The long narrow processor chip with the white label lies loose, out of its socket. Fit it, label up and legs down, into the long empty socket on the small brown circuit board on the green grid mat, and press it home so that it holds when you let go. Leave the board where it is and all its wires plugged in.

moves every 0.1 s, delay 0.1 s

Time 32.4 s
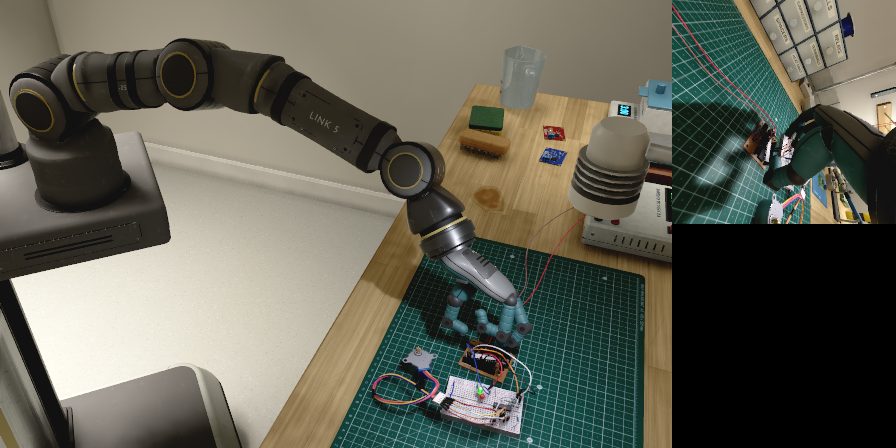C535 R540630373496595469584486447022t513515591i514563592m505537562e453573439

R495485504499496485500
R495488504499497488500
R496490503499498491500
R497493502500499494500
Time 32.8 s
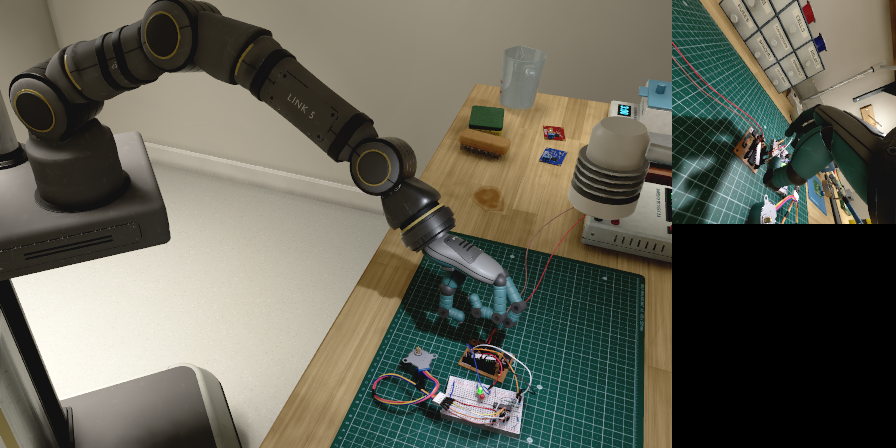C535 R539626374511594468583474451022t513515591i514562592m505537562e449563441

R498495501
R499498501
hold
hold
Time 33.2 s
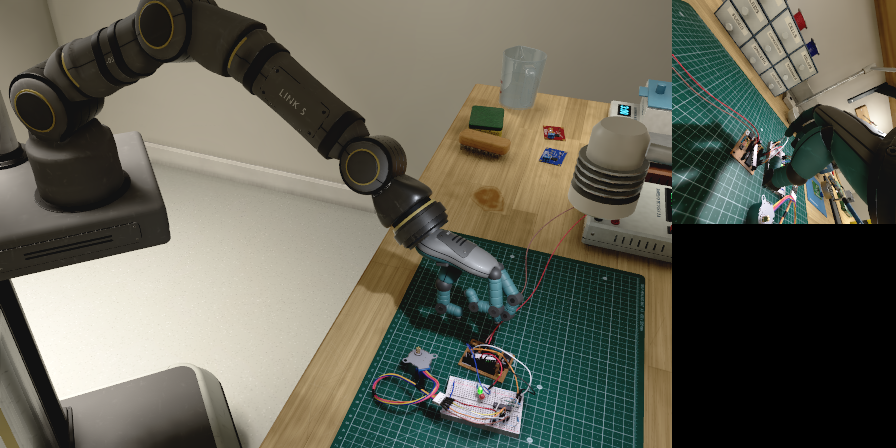C535 R539625374514594468582471451022t513515591i514563592m505537562e448562442

Rt500501499i500501500
Rt511507502i500506502m500500505
Rt531522500i501524506m499509527
Rt542539492i504544500m498545543
Rt534552479i507546492m498582526
Rt509554470i507535484m500584498
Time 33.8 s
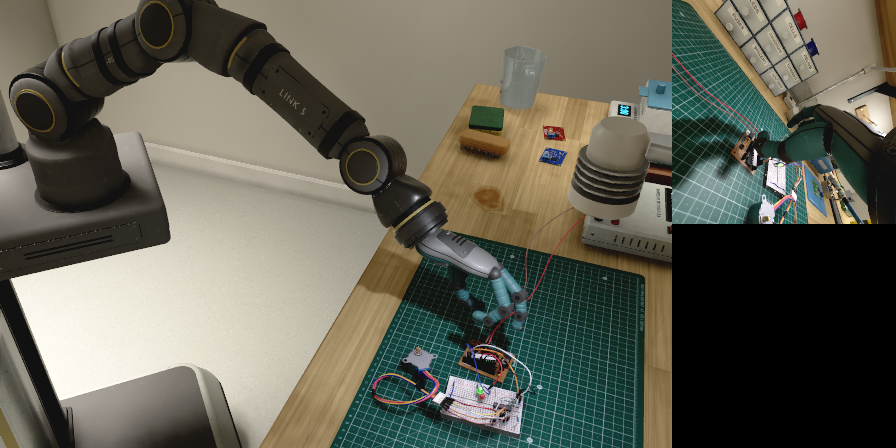C535 R539625374514594468582471451027t555547587i516602595m503572606e448562442

Rt492540475i506514490
Rt489521485i503506494m501515491
Rt493505498i499493507m500496503
Rt496488508i493469520m499463517
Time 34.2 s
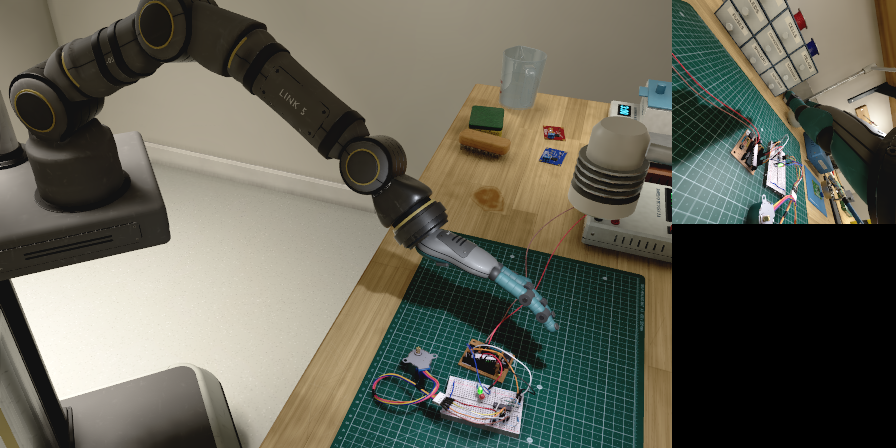C535 R539625374514594468582471451022t550585563i521617585m504623592e448562442

Rt490475512i492439523m500427501
Rt480465508i495434514m501422471
Rt473464498i499448502m502447462
Rt479473494i501474497
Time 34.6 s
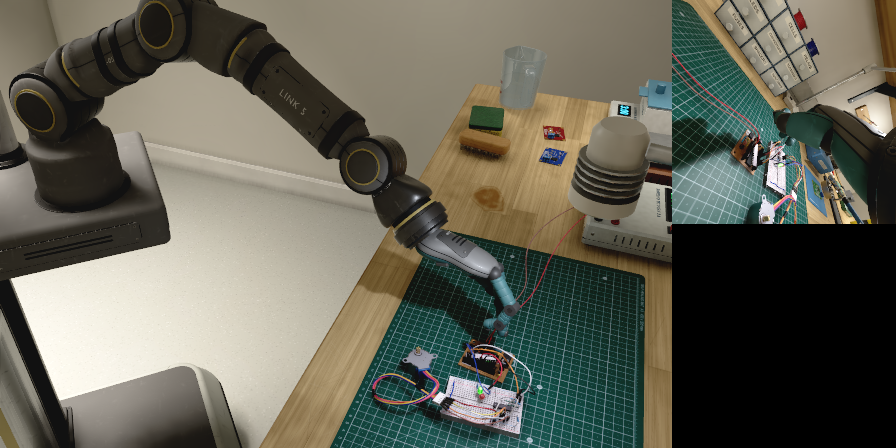C535 R538625374514594468582471451000t532555574i514551607m504540577e448562442

Rt488485495i501491498
Rt495493497i500498499m500498494
Ri500497499m500499495
R502503499t499499499m500500496
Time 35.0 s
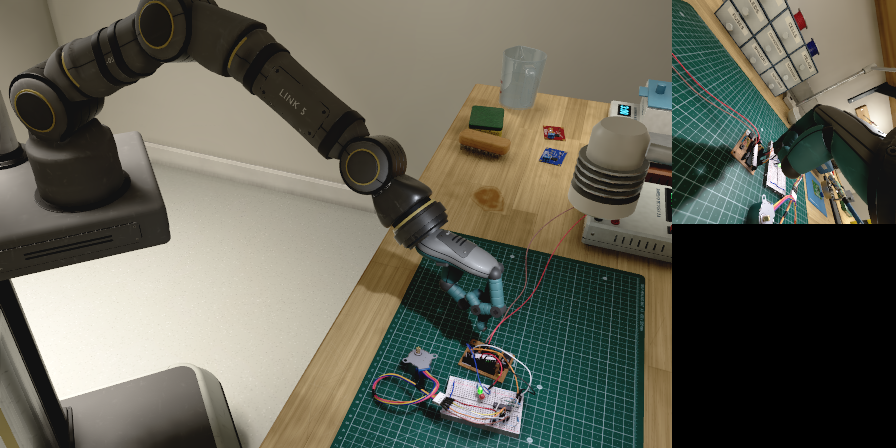C535 R538625374514594468582471451000t520539569i514541605m505536564e448562442

R503507498t498498499i500498500
R505513497i500499500
R506516496
R505518497
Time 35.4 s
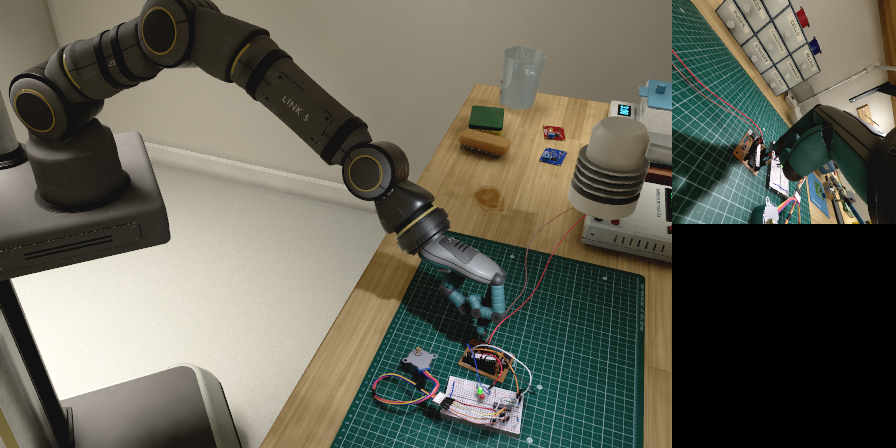C535 R540628373514594468582471451000t518537568i514540605m505537563e450565441

R504516497
R502514499
R501510499
R500507500
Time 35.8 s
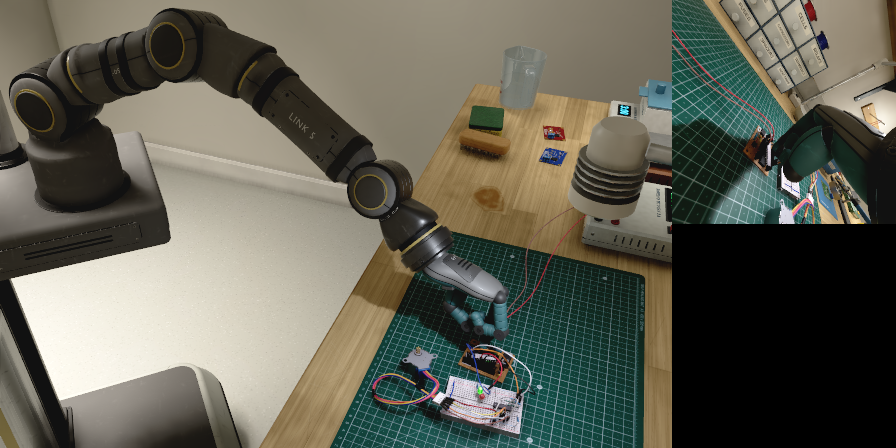C535 R541633372514594468582471451000t518537568i514540605m505537563e451568440

hold
hold
hold
hold
R500500500
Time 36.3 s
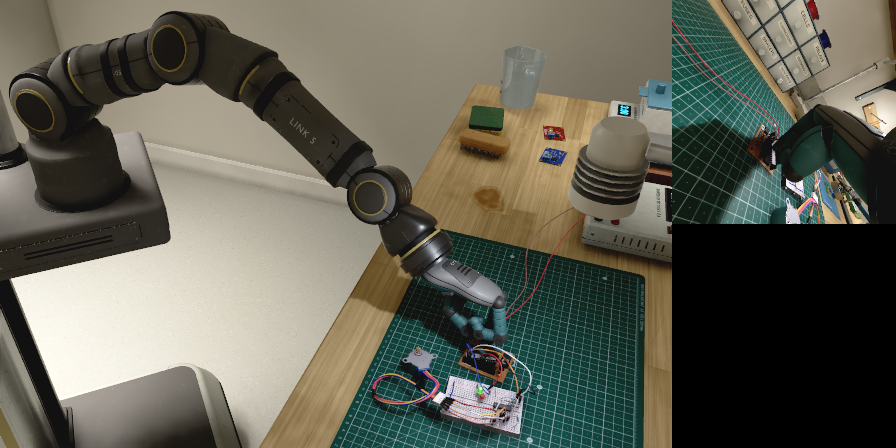C535 R541634372514594468582471451000t518537568i514540605m505537563e451569440

hold
hold
hold
R500500501
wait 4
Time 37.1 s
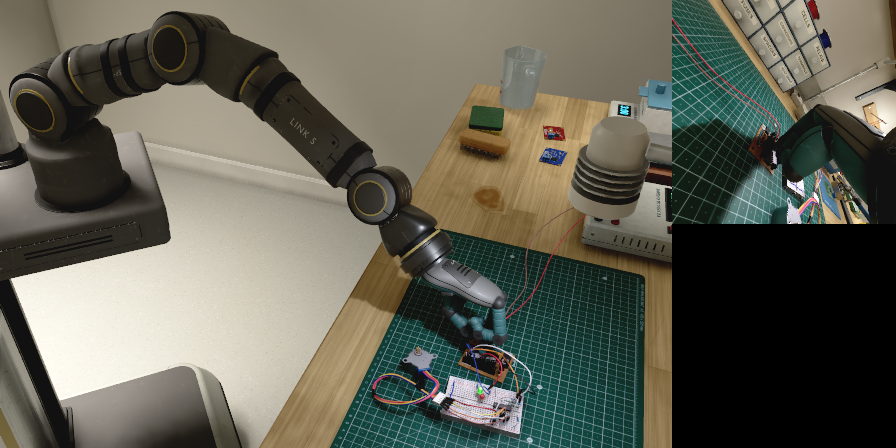C535 R541634373514594468582471451000t518537568i514540605m505537563e451569440

R500500500
hold
hold
R500500500
hold
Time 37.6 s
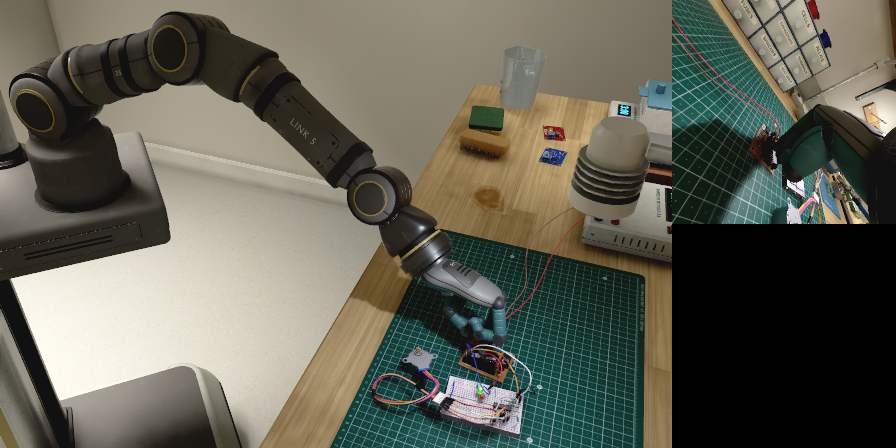C535 R541634372514594468582471451000t518537568i514540605m505537563e451569440

hold
R500500500
hold
R500500499
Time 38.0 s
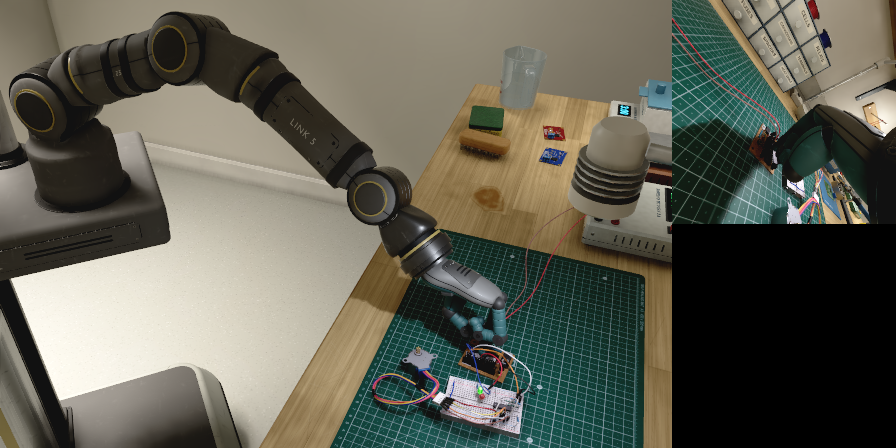C535 R541634372514594468582471451000t518537568i514540605m505537563e451569440

hold
hold
R500500499
hold
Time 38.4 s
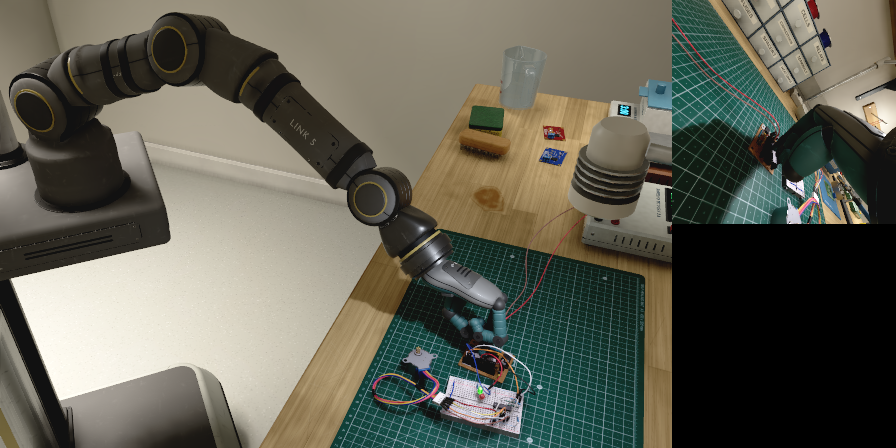C535 R541634372514594468582471451000t518537568i514540605m505537563e451569440

R499500499
hold
hold
hold
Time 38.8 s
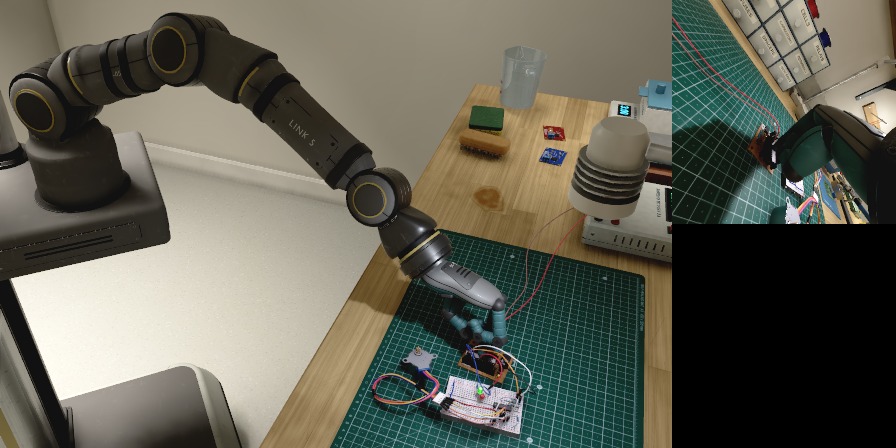C535 R540634372514594468582471451000t518537568i514540605m505537563e451569440

hold
hold
hold
R500500500
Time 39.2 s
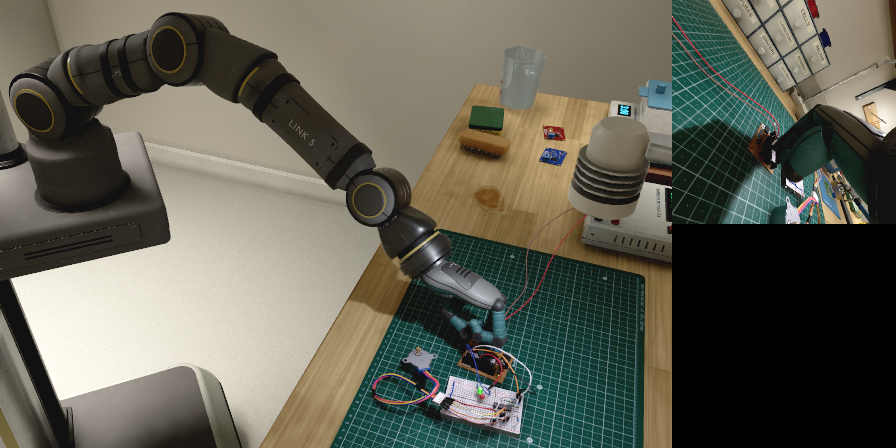C535 R540634372514594468582471451000t518537568i514540605m505537563e451569440

R500500499
hold
hold
hold
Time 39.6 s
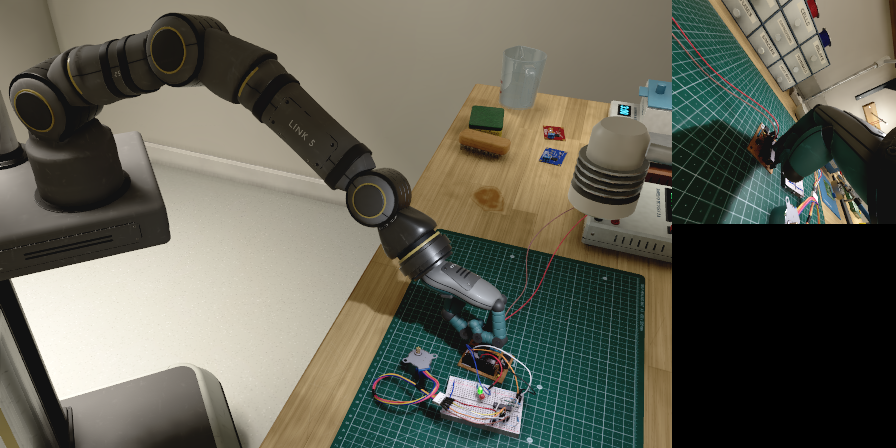C535 R540634372514594468582471451000t518537568i514540605m505537563e451569439

hold
hold
hold
R500499500
R500498500
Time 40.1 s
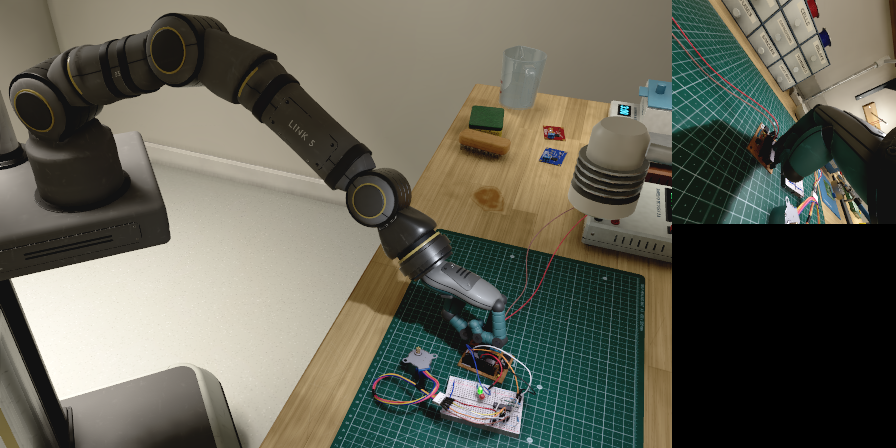C535 R540634371514594468582471451000t518537568i514540605m505537563e451569439

R500497500
R500496500
R498496501
R497497502
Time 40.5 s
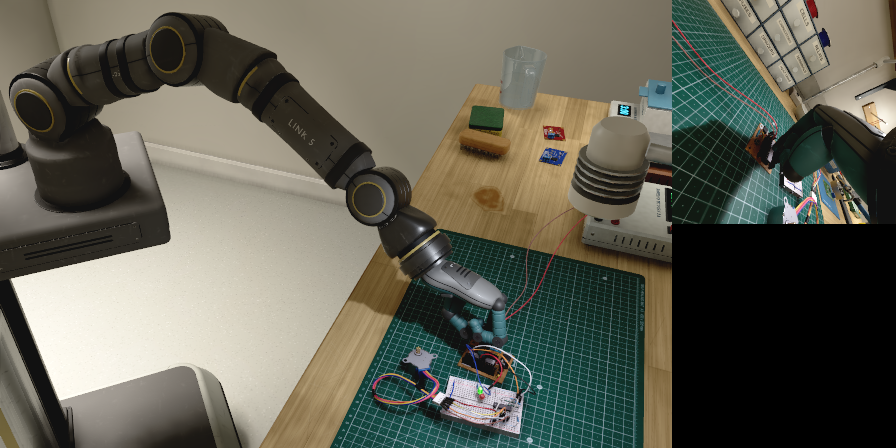C535 R540634371514594468582471451000t518537568i514540605m505537563e451568439

R496499503
R496500503
hold
R498501501
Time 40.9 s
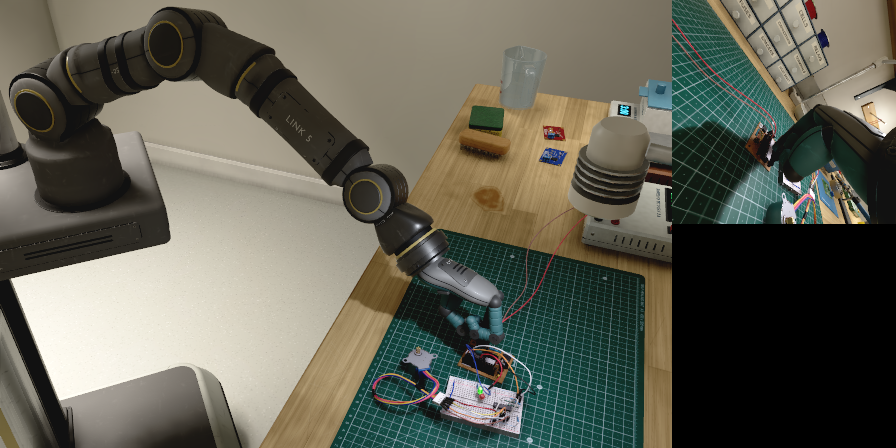C535 R539633372514594468582471451000t518537568i514540605m505537563e450567440

hold
hold
hold
hold
hold
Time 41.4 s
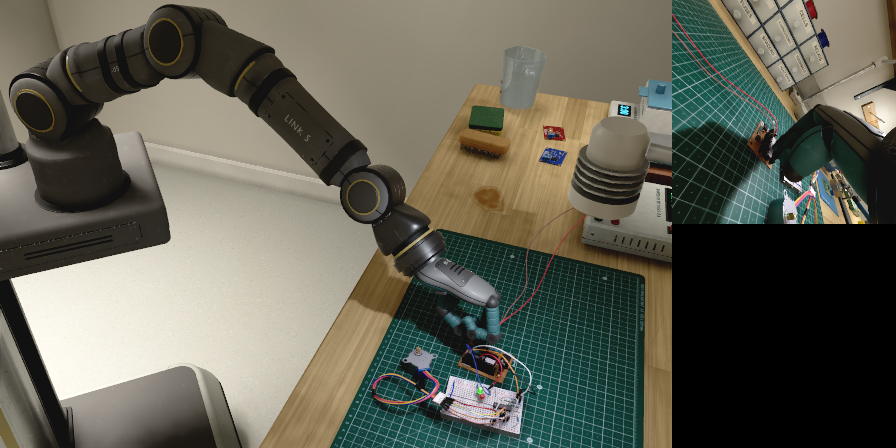C535 R539634372514594468582471451000t518537568i514540605m505537563e450567440

R500501501
R500502501
R500503501
R500503500
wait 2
